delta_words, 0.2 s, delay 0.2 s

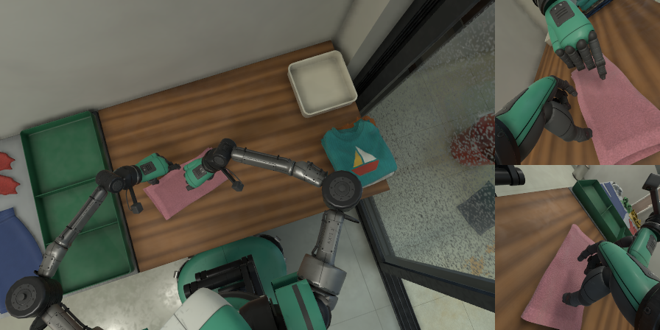R -152 1105 137, -5 99 9, -84 1 -54, 49, tips 15 3 125, 15 90 125, 6 44 74, -10 40 66, -21 39 60. L -266 1109 153, 10 99 0, -83 9 -55, 49, tips 15 -3 124, 15 -90 126, 6 -44 75, -10 -40 66, -21 -39 59. Base. Camera 1164, 0 99 17, 100 0 0

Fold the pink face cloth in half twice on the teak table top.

R left 18 down 2 near 27 tipaway 2 ccw 1 tipleft 1 close 1t500500500i500500500m500500500r500500500l500500500 L right 18 down 3 away 13 tipleft 3 open 1t500500500i500500500m500500500r500500500l500500500 B500500500
